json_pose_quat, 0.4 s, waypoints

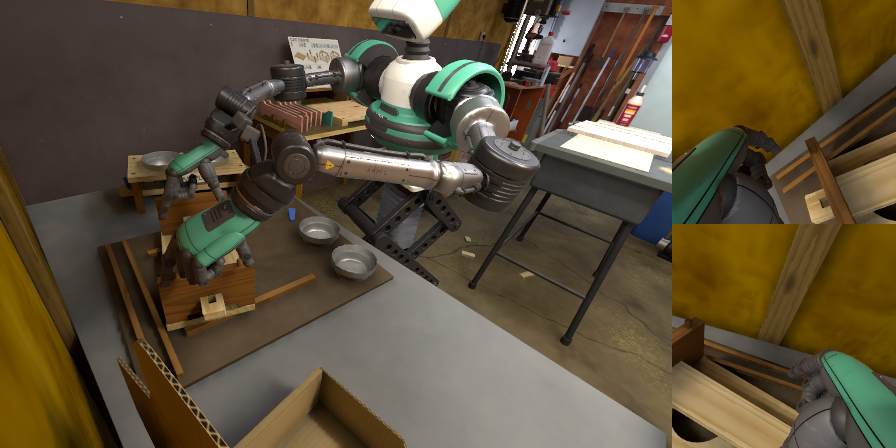R 643 155 148, 1 25 -97, 100 5 2, 72, tips 15 -12 123, 15 106 124, 6 44 74, -10 40 67, -21 39 59. L 648 364 164, 1 -19 -98, -100 -7 0, 72, tips 15 13 123, 16 -105 123, 6 -44 76, -10 -39 69, -21 -39 62. Base. Camera 680 763 502, -43 -72 -53, -89 45 11
{"right": {"position": [0.643, 0.155, 0.148], "rotation": [0.085, -0.684, -0.719, -0.096], "gripper": 0.072, "thumb": [0.015, -0.012, 0.123], "index": [0.015, 0.106, 0.124], "middle": [0.006, 0.044, 0.074], "ring": [-0.010, 0.040, 0.067], "little": [-0.021, 0.039, 0.059]}, "left": {"position": [0.648, 0.364, 0.164], "rotation": [0.064, 0.728, -0.679, 0.068], "gripper": 0.072, "thumb": [0.015, 0.013, 0.123], "index": [0.016, -0.105, 0.123], "middle": [0.006, -0.044, 0.076], "ring": [-0.010, -0.039, 0.069], "little": [-0.021, -0.039, 0.062]}, "base": [0.000, 0.000, 0.000]}

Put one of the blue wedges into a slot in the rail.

{"right": {"position": [0.639, 0.152, 0.148], "rotation": [0.086, -0.677, -0.725, -0.095], "gripper": 0.068, "thumb": [0.015, -0.008, 0.125], "index": [0.015, 0.104, 0.125], "middle": [0.007, 0.044, 0.074]}, "left": {"gripper": 0.065, "thumb": [0.015, 0.005, 0.124], "index": [0.015, -0.098, 0.125], "middle": [0.006, -0.044, 0.075], "ring": [-0.010, -0.040, 0.066], "little": [-0.021, -0.039, 0.060]}, "base": [0.000, 0.000, -0.001]}
